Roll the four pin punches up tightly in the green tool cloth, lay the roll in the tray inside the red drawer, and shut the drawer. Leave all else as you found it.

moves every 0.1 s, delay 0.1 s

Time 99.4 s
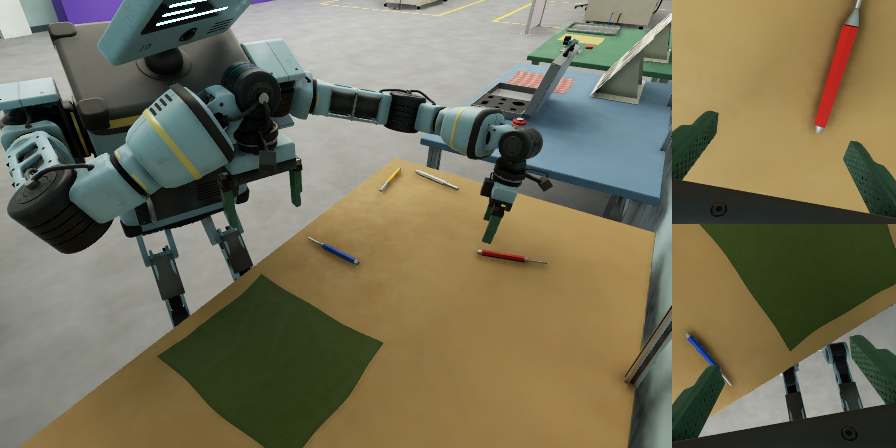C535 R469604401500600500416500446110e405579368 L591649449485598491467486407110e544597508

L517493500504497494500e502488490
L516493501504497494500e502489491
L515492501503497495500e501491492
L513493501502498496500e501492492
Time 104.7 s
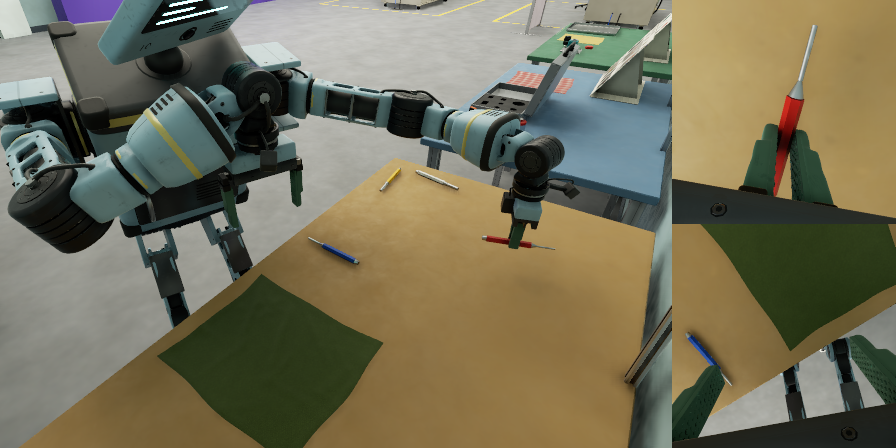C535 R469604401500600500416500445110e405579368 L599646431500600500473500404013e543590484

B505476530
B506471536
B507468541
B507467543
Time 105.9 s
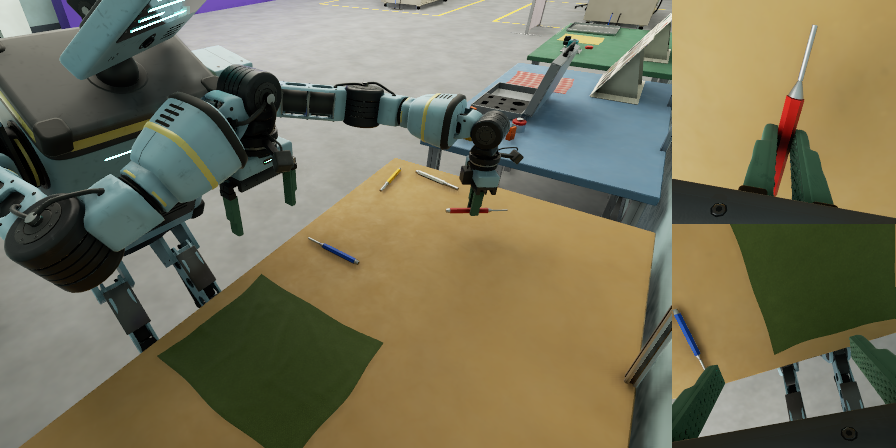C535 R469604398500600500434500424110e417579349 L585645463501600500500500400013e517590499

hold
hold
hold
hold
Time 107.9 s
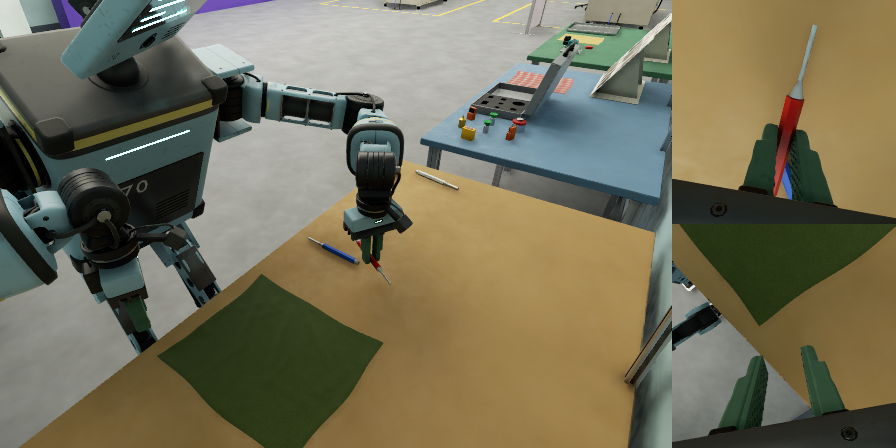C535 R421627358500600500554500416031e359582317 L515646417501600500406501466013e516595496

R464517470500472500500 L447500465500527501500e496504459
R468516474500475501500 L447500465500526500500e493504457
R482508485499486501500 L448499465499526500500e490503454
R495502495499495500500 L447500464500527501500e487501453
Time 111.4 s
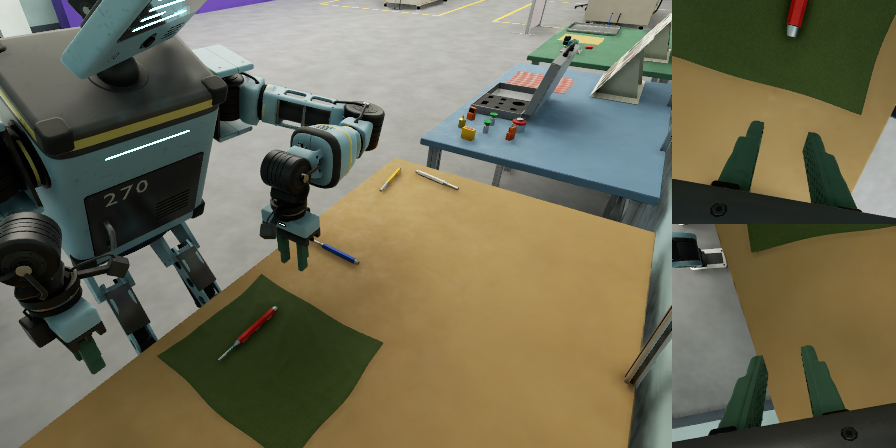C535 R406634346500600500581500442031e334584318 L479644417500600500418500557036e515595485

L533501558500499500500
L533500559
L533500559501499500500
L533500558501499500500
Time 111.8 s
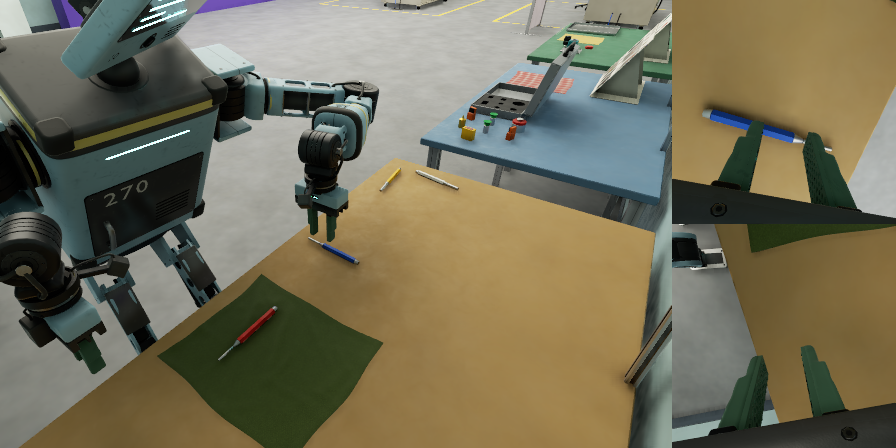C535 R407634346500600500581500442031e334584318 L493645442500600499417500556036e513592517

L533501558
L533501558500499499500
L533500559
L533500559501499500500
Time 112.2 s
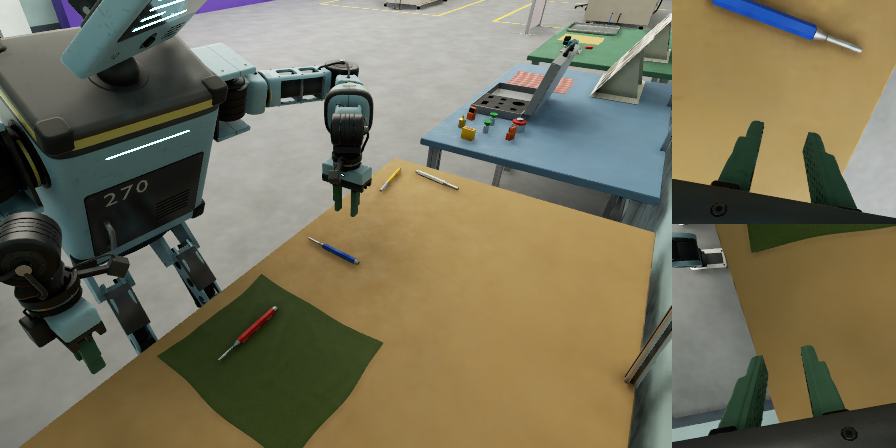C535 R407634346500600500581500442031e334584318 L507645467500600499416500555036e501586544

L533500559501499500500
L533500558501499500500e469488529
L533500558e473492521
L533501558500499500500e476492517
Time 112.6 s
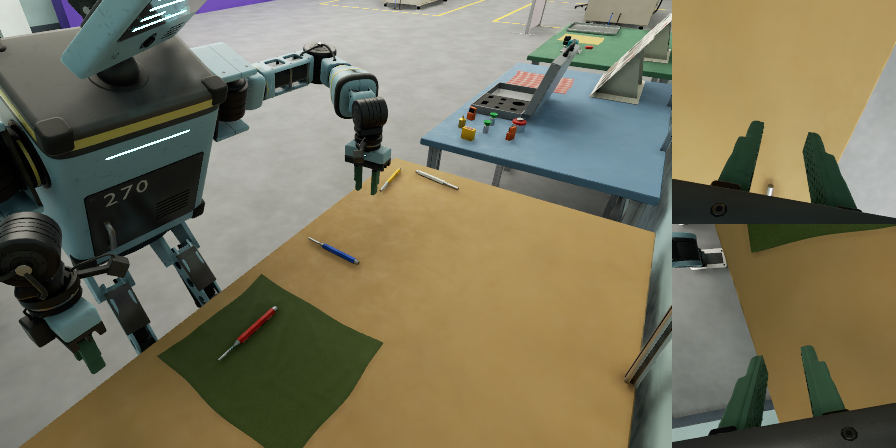C535 R406634346500600500581500442031e334584318 L521645492500600500415500553036e486579560

L533501559e479493514
L533500558501499499500e486496509
L532500557e492498505
L530500554e495498503
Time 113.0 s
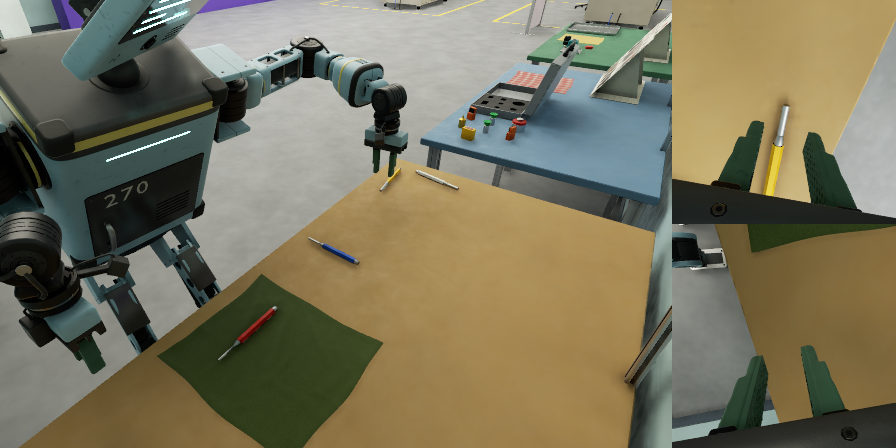C535 R406634346500600500581500442031e334584318 L536645516499600500415500552036e478576565

L518501534
L507500512
L501500500
L500500498500499500500
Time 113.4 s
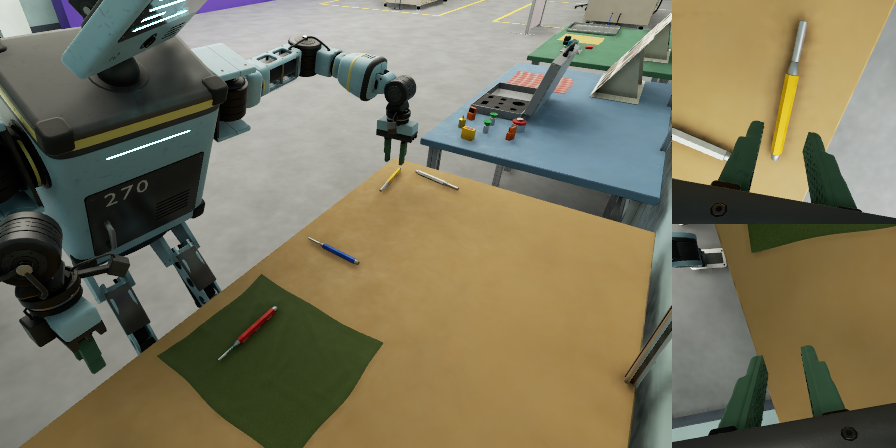C535 R406634346500600500581500442031e334584318 L544645531500600500415500552036e477576566

hold
hold
L496513494500498500500
L492525489500497500500
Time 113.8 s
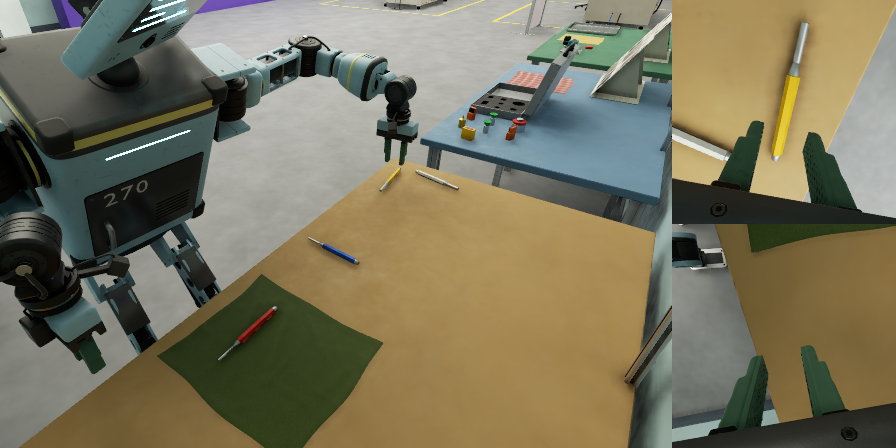C535 R406634346500600500581500442031e334584318 L544645531500600500414500551036e477576566

L493525491500497500500
L497519496
L499516499
L500514500
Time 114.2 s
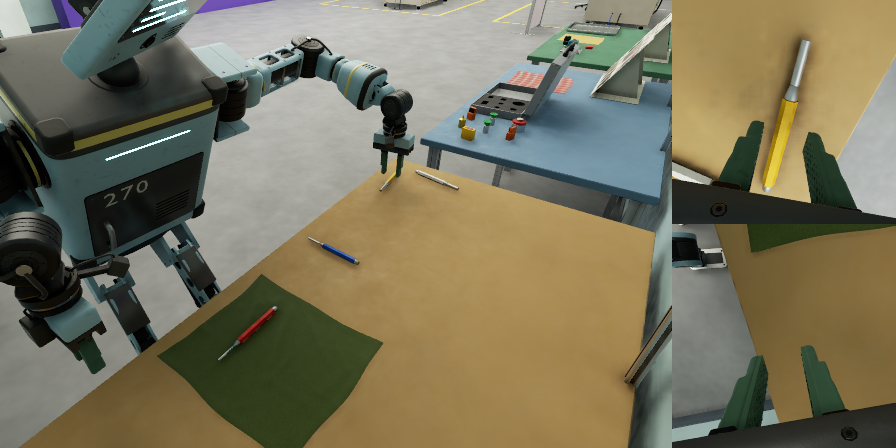C535 R407634346500600500581500442031e334584318 L542655528500600500412500548036e478576565

L500509500
hold
hold
L500500500500500500464
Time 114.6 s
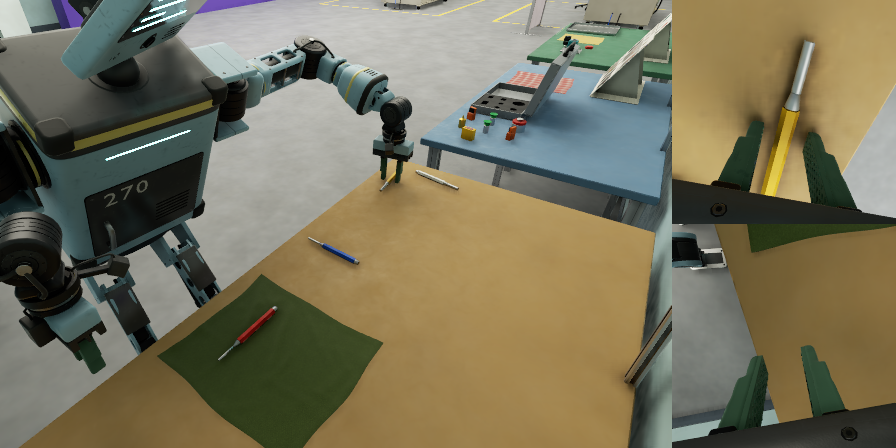C535 R407634346500600500581500442031e334584318 L542659528500600500412500548036e479577564

hold
hold
hold
hold
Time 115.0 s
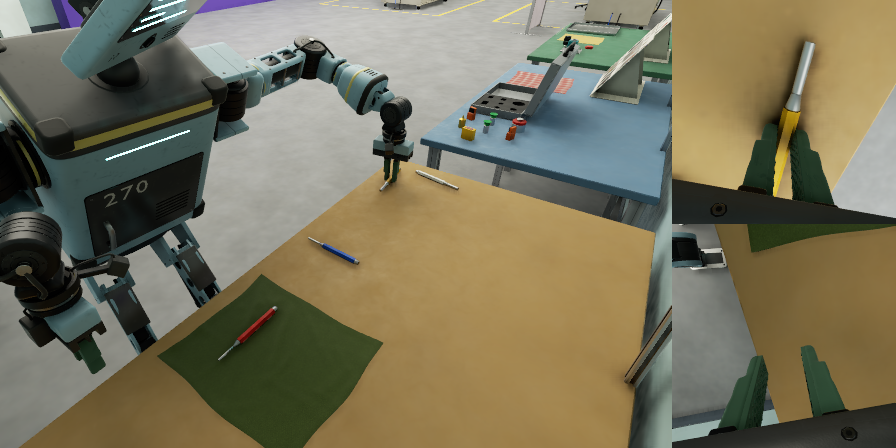C535 R406634346500600500581500442031e334584318 L542659528500600500412500548013e479577564

hold
L499478497
L496458490500500499500
R499500500 L488463471499501498500e492499505
L480481452498501497500e499504501
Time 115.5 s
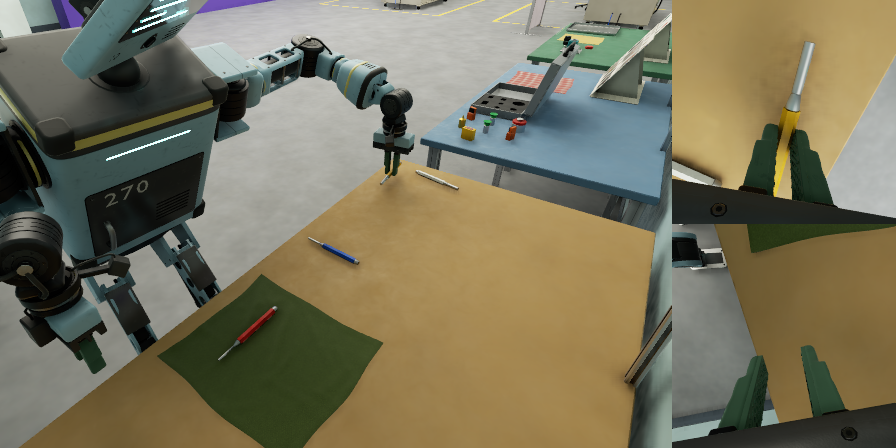C535 R407634346500600500581500442031e334584318 L541650526500600500412501548013e477575566

L477494442498501496500
L475499440497501496500
L475501440497501497500
L475501440497501497500
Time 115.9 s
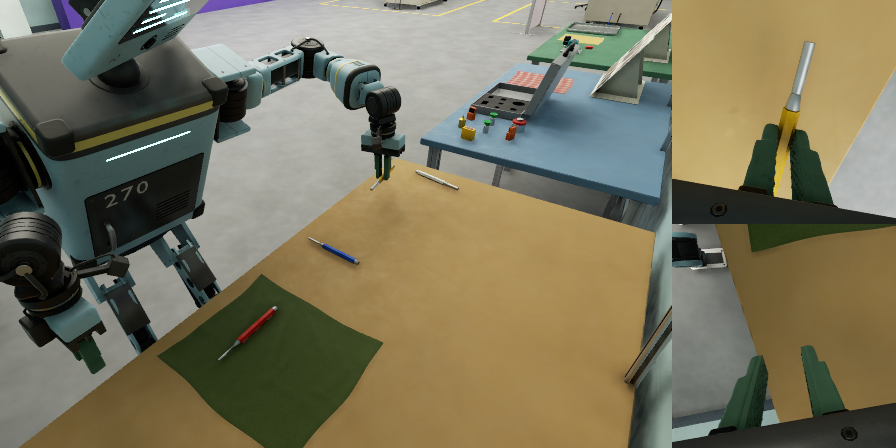C535 R406634346500600500581500442031e334585318 L531645504506600497413507549013e480577564

L474501439497502496500
L474501441497501496500
L473501442497501496500
L472500441497501496500e534515464
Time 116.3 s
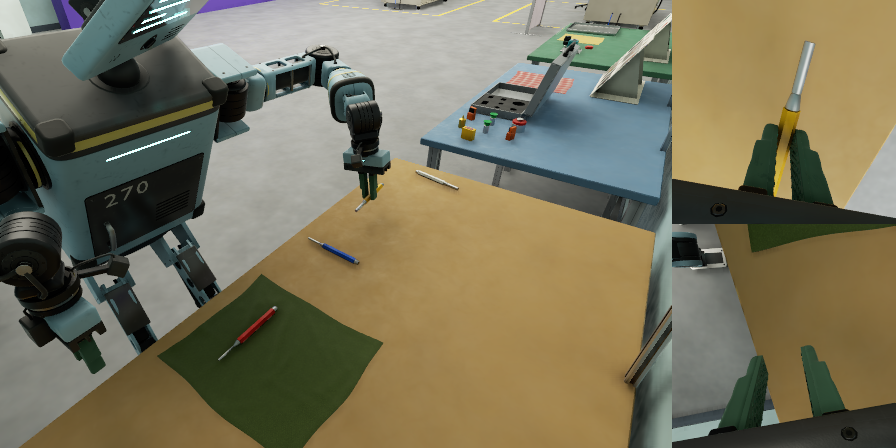C535 R406634346500600500581500442031e334585318 L520646478511599493415513550013e491581555

L470500442497501496500e534515457
L469500442496501495500e533514449
L467501444496502495500
L465500446497502495500
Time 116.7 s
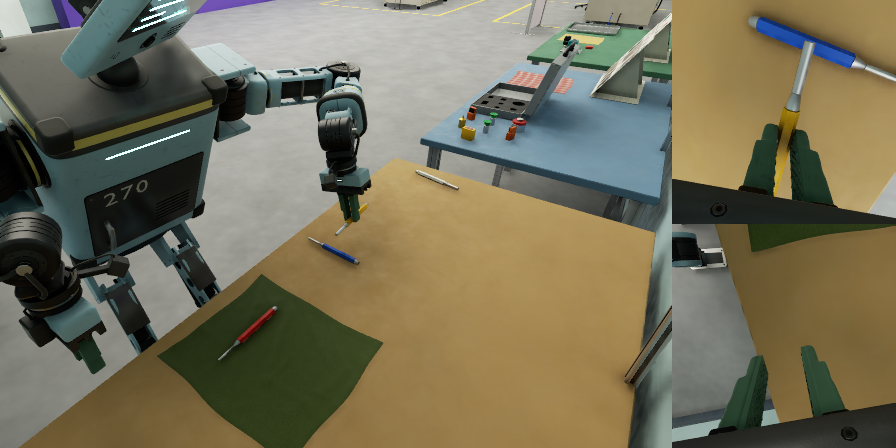C535 R406634346500600500581500442031e334584318 L507646454518598488417521551013e506588537

L463500446497501496500
L463501447496501496500
L462501448496502495500e508514426
L460500449496502494500e501512423
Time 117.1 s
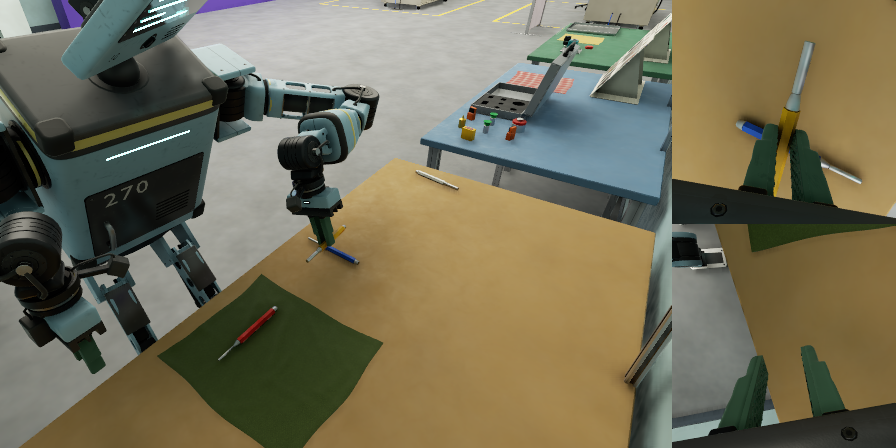C535 R406634346500600500581500442031e334584318 L492646431525595483420530551013e515596508

L460499450496501494500e493511423
L459500450497501495500e486511424
L458500450497502495500e480503426
L458500450496502495500e475492429
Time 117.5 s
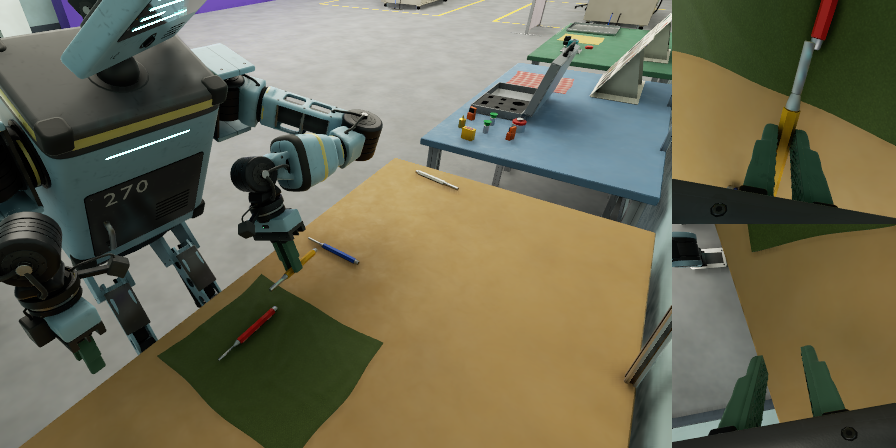C535 R406634346500600500581500442031e334584318 L477646412532592478423538551013e512601475

L458500450496502494500e471481432
L461504454496502495500e468485441
L473515466497502496500e474499462
L487526480
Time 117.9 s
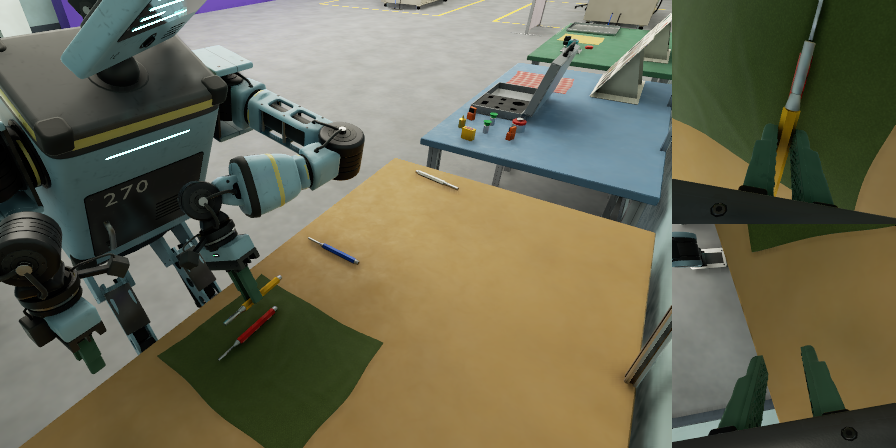C535 R406634346500600500581500442031e334584318 L457647388539588472428548550013e500596446

L497524491
L501517497500500500510
L501507500500500500504
L500502500
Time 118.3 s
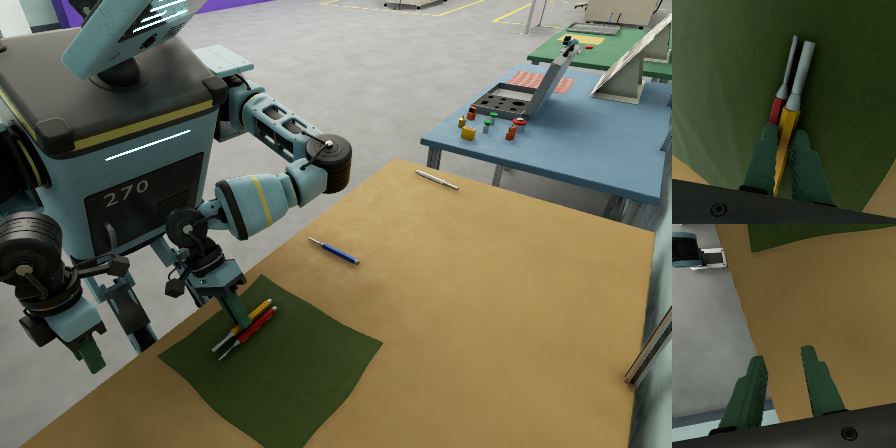C535 R406634346500600500581500442031e334584318 L454656382541587471430550550017e495600442

hold
hold
hold
hold
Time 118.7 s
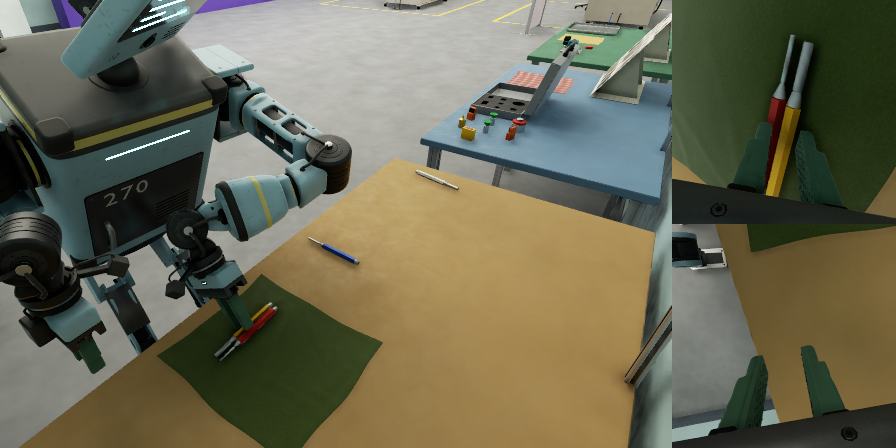C535 R406634346500600500581500442031e334584318 L454657382541587471430550550022e495601442

hold
hold
hold
L492481508
L487463517500499501519e503475496
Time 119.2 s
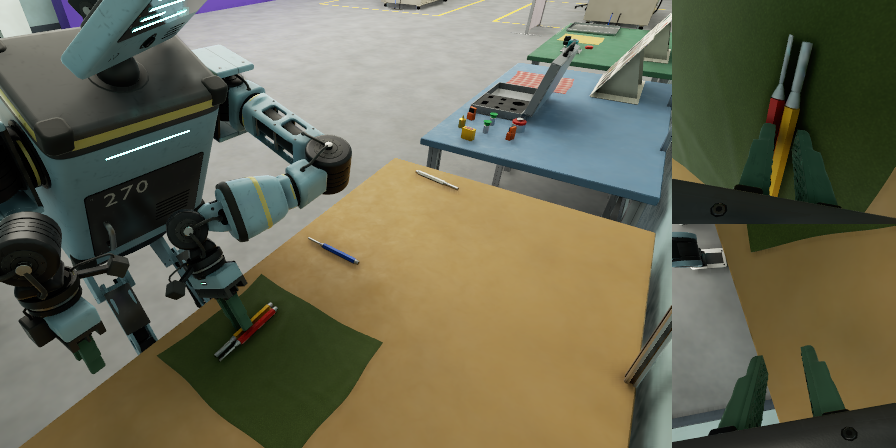C535 R406634346500600500581500442031e334584318 L454656383540587471429550550017e495601442

L500465530499495502500e514462507
L521478542500490504500e526461526
L536490548500488505500e532473543
L542497549500487505500e533486555
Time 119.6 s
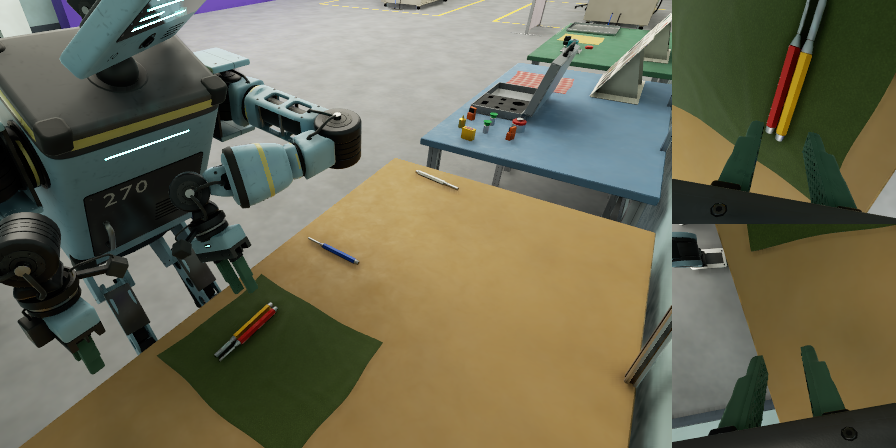C535 R406634346500600500581500442031e334584318 L457644397540588474423547543036e501588446

L543501549500487506500e531497565
L543501549500487506500e525498570
L543502548500487505500e519498574
L543501548500486505500e511497576
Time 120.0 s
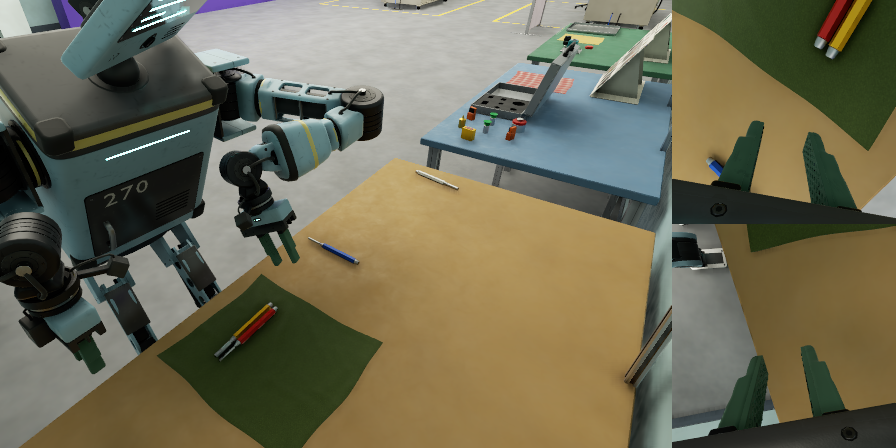C535 R406634346500600500581500442031e334584318 L476644418536591481413541527036e514585473

L543501548500486505500e504501580
L543501548500487505500e495503581
L543501548500487505500e487500579
L543501548500487505500e480497573
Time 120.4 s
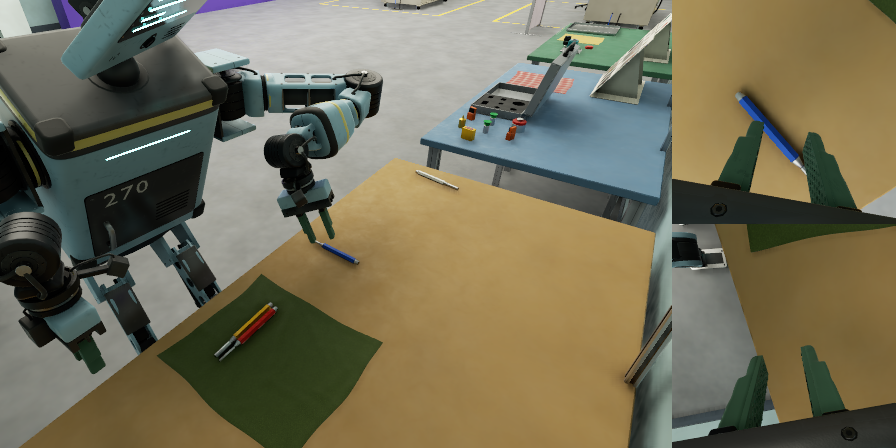C535 R406634346500600500581500442031e334584318 L492644435533593486407534511036e516585507

L543501548500487505500e475496567
L543501548500487505500
L542500548500487505500
L542501548500487505500
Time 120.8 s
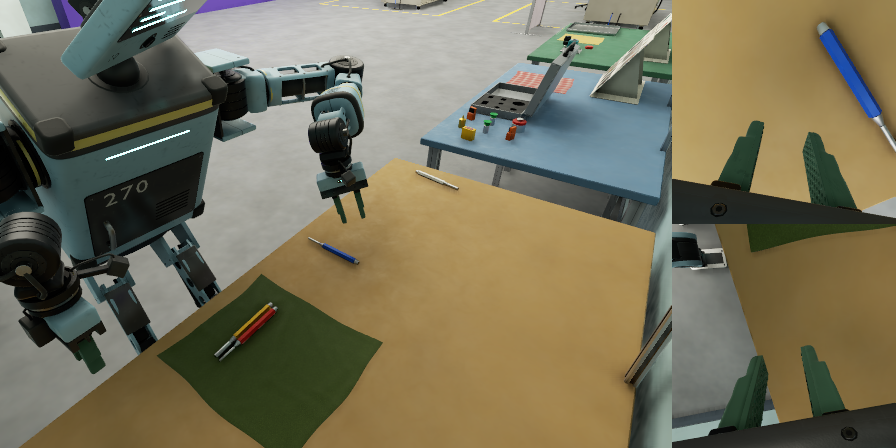C535 R406634346500600500581500442031e334584318 L512645458526596492404525491036e506583536

L542501548500487505500
L543501548500487505500
L542501548500487505500
L542500548500486505500
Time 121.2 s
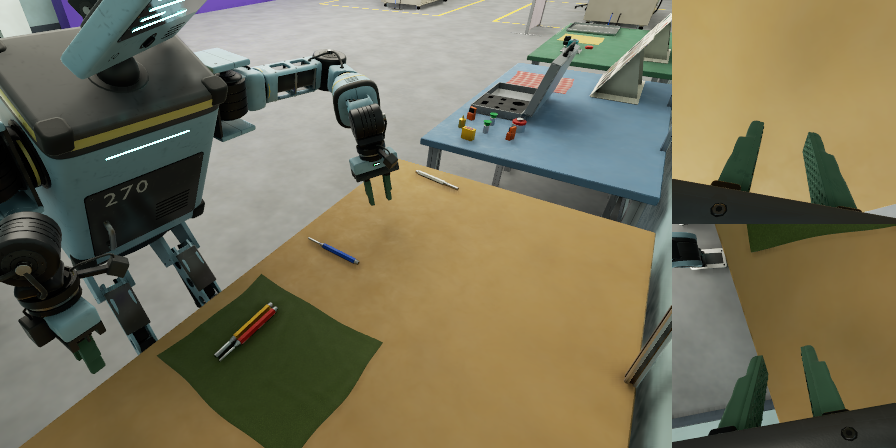C535 R406634346500600500581500442031e334584318 L531645479519598496406517472036e495582552

L541500547500487505500
L541501547500487505500
L542501547500487505500
L542501547500487505500
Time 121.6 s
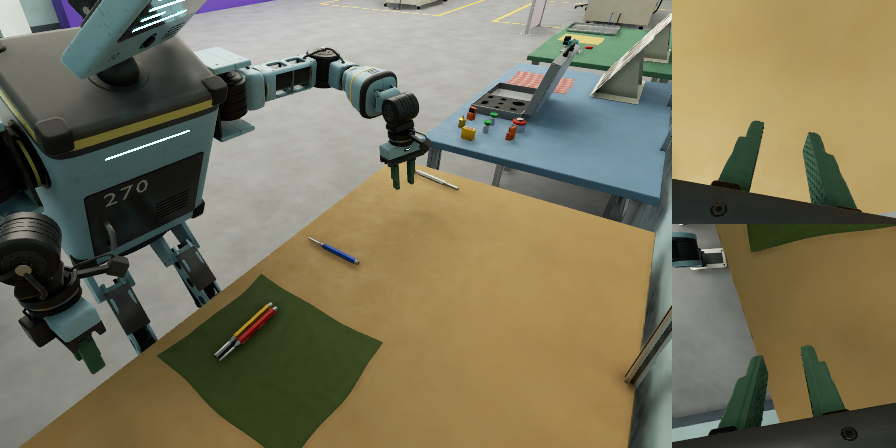C535 R406634346500600500581500442031e334584318 L549645499512599498412510454036e490582556

L541501546501487505500
L541501546501487505500
L538500543500488504500
L535500540500489504500
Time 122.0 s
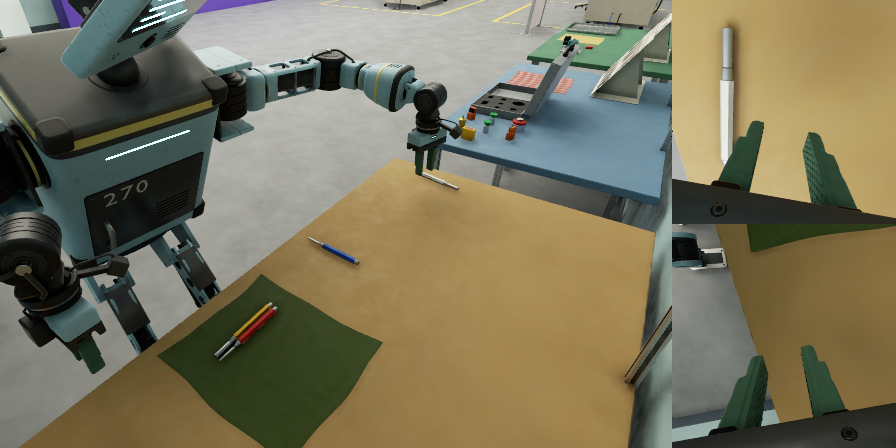C535 R406634346500600500581500442031e334584318 L564646516504600500420503440036e494582552

L526500528501492503500e517500480
L513500512501496501500e509497489
hold
hold
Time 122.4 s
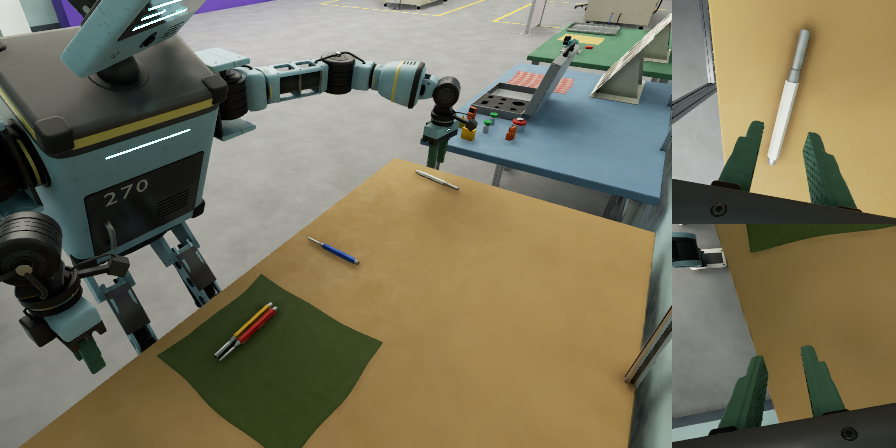C535 R406634346500600500581500442031e334584318 L575646528500600500428499431036e500582545

L500500500
L501510500
L502527498
L502535497500501500500
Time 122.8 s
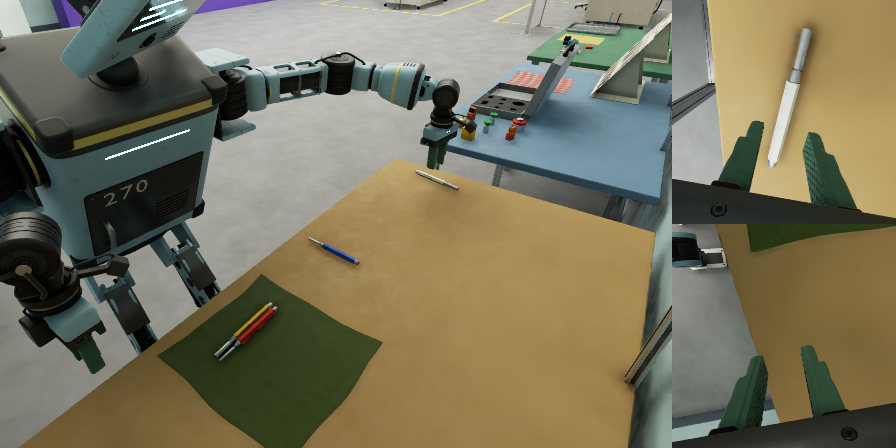C535 R406634346500600500581500442031e334584318 L575647528500600500428500431036e500583545

L501528499
L500516500
L500506500
hold
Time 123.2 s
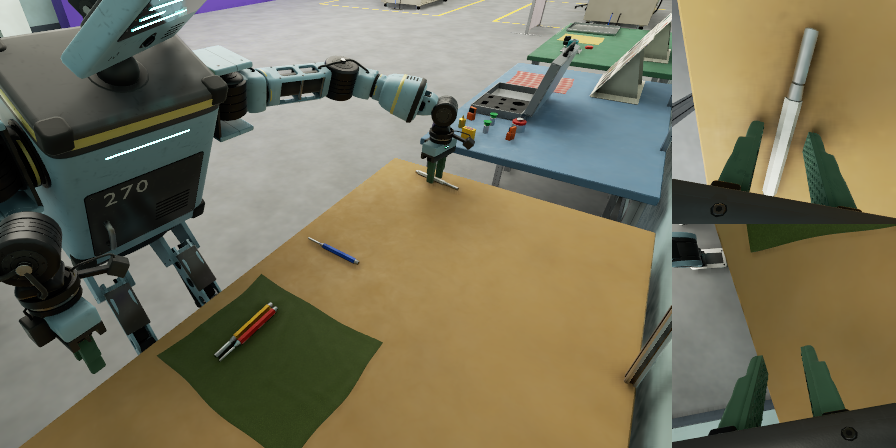C535 R406634346500600500581500442031e334584318 L576659527500600500427500431036e502585542

hold
L500500500500500500464
hold
hold
hold
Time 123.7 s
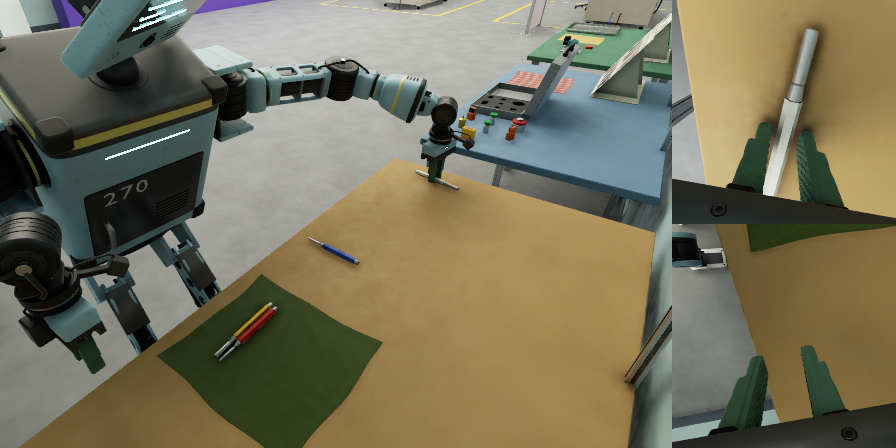C535 R406634346500600500581500442031e334584318 L576659527500600500427500431016e502586542

hold
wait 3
L498478497
L493458491500502499500
L482463478500505498500
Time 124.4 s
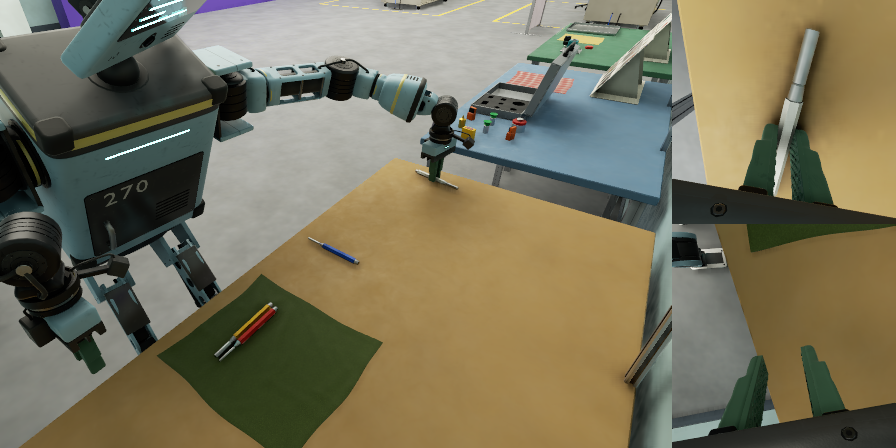C535 R407634346500600500581500442031e334584318 L576656527500600500427500431013e502585543

L472482466500507497500
L466494457500509496500
L461498452500511496500
L459501450500512496500
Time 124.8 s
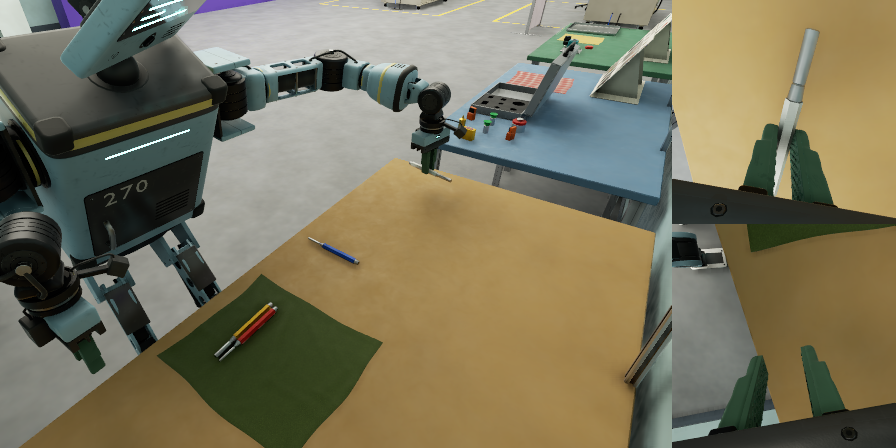C535 R406634346500600500581500442031e334584318 L565645514505600500421504439013e495582551

L458501449500512496500
L458501448500511496500
L458501448499511496500
L458501448499512496500
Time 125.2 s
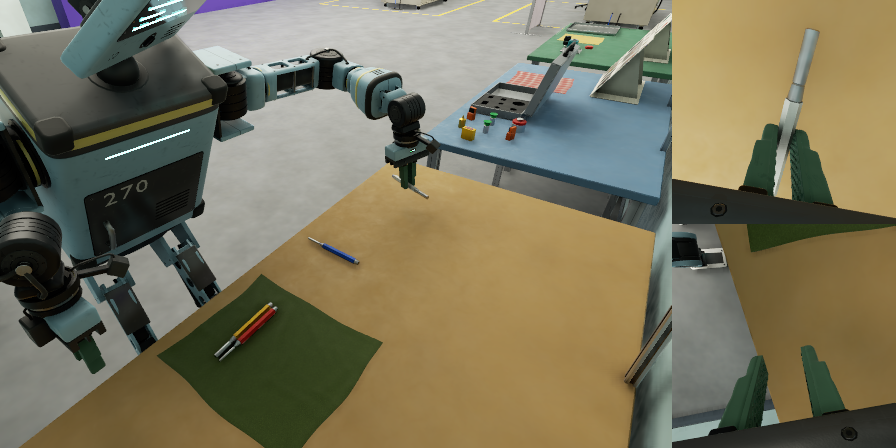C535 R406634346500600500581500442031e334584318 L547646493512599500412510453013e493582554

L458501449500512496500
Re500500499 L458501449500512496500e519501478
L458501449500513495500
L456499447500514494500
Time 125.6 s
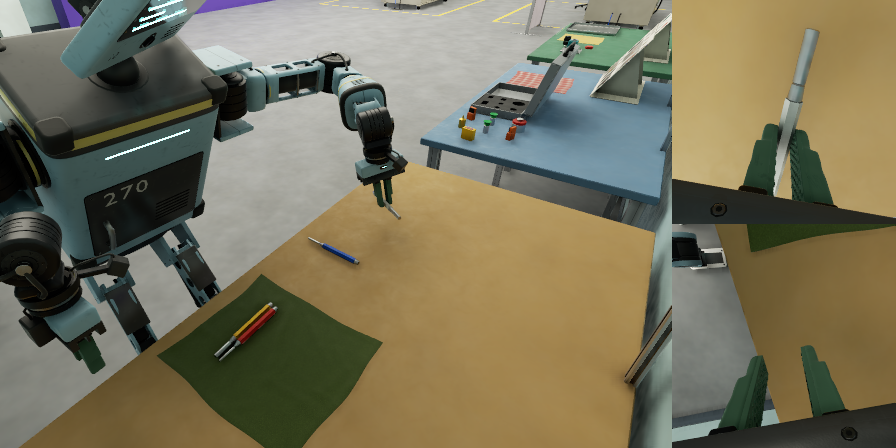C535 R406634346500600500581500442031e334584318 L529646472518598497406516469013e499583547

L455500449501514495500
L456500450500514495500
L457500450500514495500e525501443
L457500450500514495500
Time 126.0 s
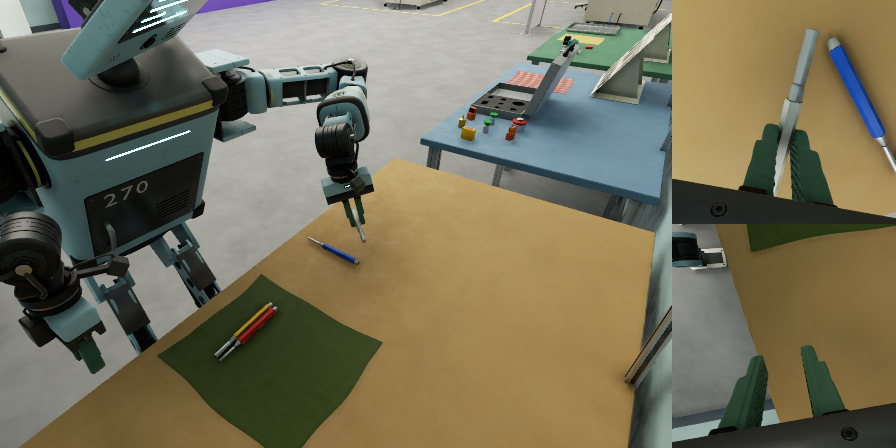C535 R406634346500600500581500442031e334584318 L510646450526596493404525489013e510584529

L456500450500515494500
L455501450500515494500
L455500451500515494500e502504421
L455500451500515494500e495502422
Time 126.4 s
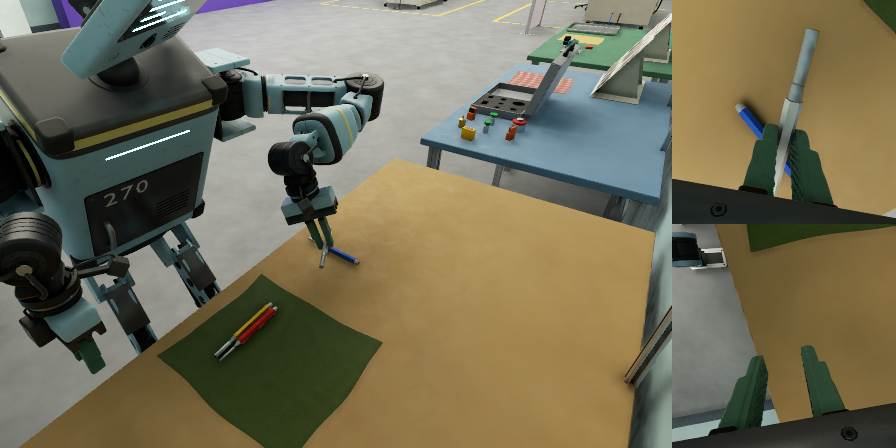C535 R406634346500600500581500442031e334584318 L491646429532594487406534509013e517586499

L455500451500516494500e487502424
L454500451501516494500e480502426
L455499450500516493500e474500430
L455500450500516494500e468500436
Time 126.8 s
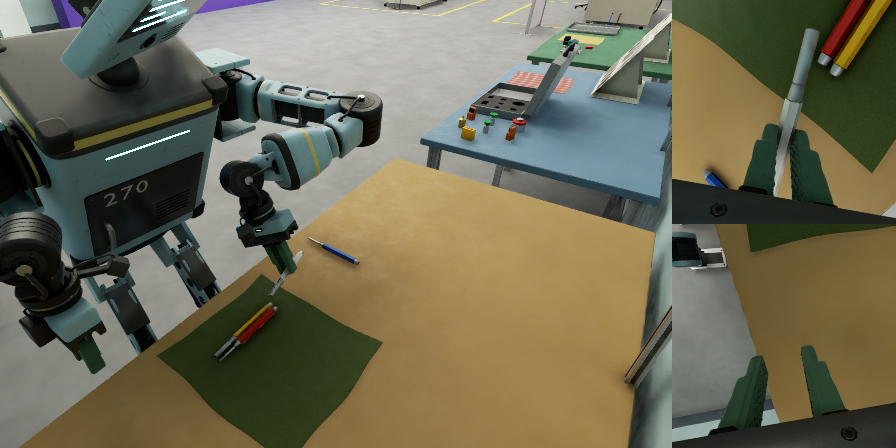C535 R406634346500600500581500442031e334584318 L472647408537591481414542530013e512587466

L455501451500516494500e464501442
L464510460500513495500e468505456
L479524475500508497500e479512475
L493526487499504499500
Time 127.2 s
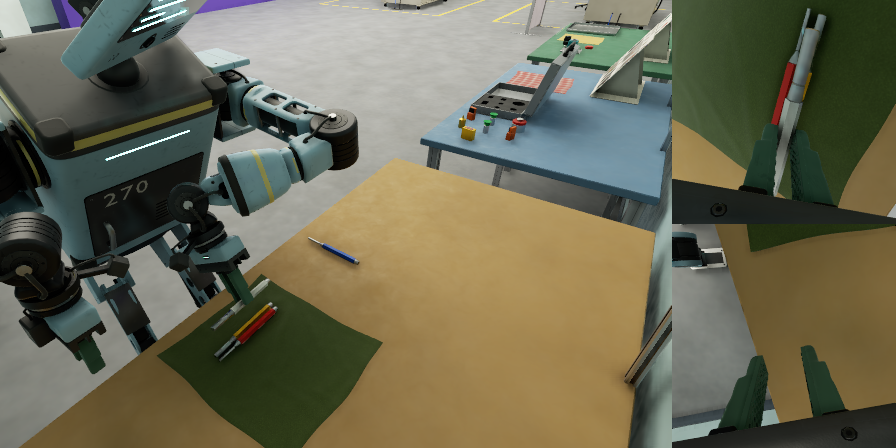C535 R406634346500600500581500442031e334584318 L454648388541587473427549548013e498588441

L500520495499502500510
L502510499500500500504
L501504500
hold
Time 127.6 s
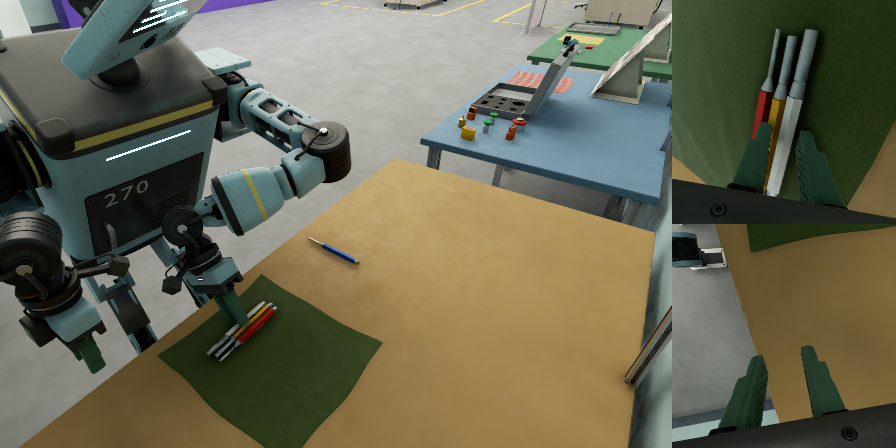C535 R406634346500600500581500442031e334584318 L452657385540587471429550550023e495592439

hold
hold
L492481507
L487464516500497501519
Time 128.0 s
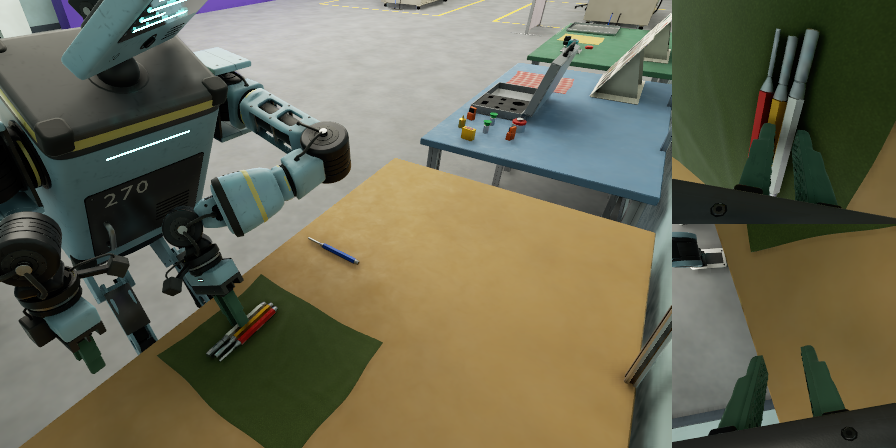C535 R406634346500600500581500442031e334584318 L452657385540587471429550550017e495592439

L500466527499487505500e510485510
L519480535499477509500e522482525
L534491539499470512500e531488540
L541499540499467513500e532502551
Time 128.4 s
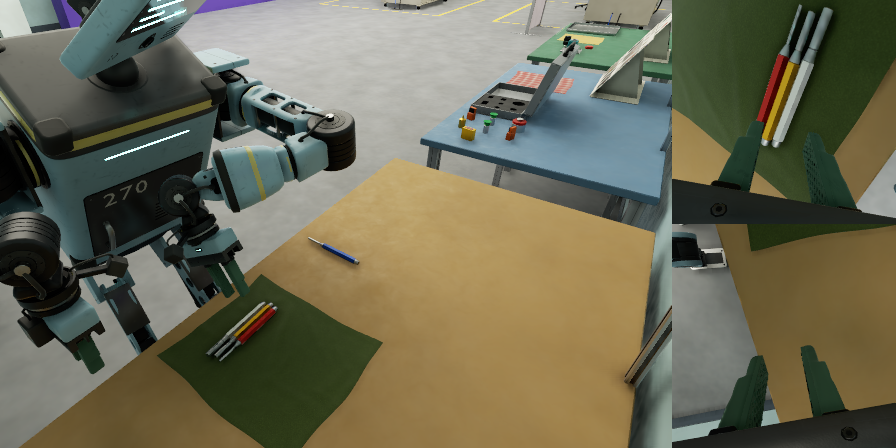C535 R406634346500600500581500442031e334584318 L453644395539589477419545536036e499586443

L543503540499466513500e531509559
L542502539498466513500e526508563
L541503539499466513500e521507566
L542502539499466512500e515503567
